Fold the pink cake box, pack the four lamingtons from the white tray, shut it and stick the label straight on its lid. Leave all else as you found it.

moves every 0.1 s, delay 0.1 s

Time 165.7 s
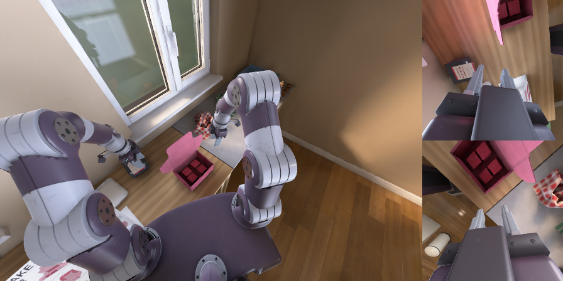C554 R501657358484599494467500594040e522549315 L411656328517598506534500406040e422549283

B495448558
B494441566
B494438570
B494436571
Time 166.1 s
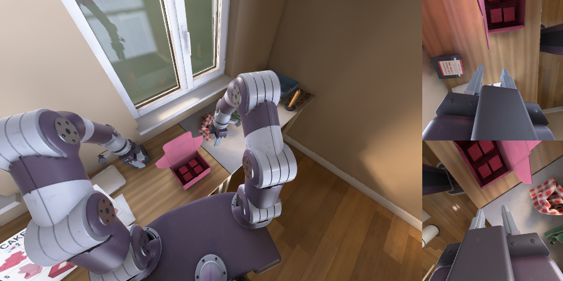C554 R500657358484599494467500594040e519549315 L410656328516599506534500406040e419548284

B494436571
B494440567
B495446561
B495455551
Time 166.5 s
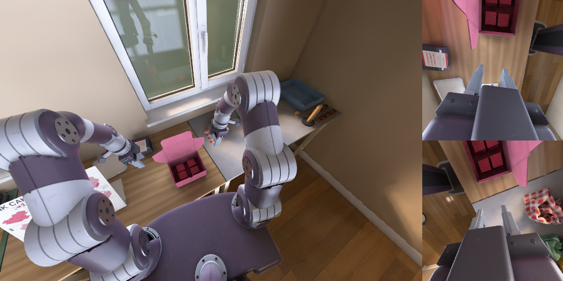C554 R499657358484598494467500594040e518549315 L409656328516599506534500406040e418549284

B496465539
B497476526
B499488513
hold
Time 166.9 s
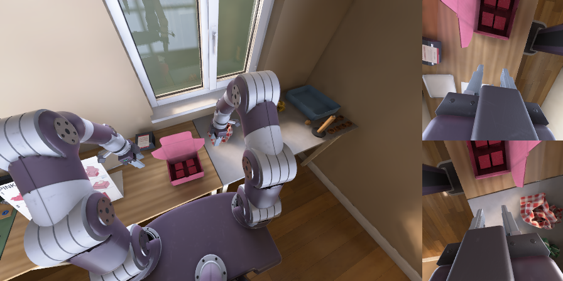C554 R499657358484598494467500594040e518549315 L409656328516599506534500406040e419549283

hold
hold
hold
hold
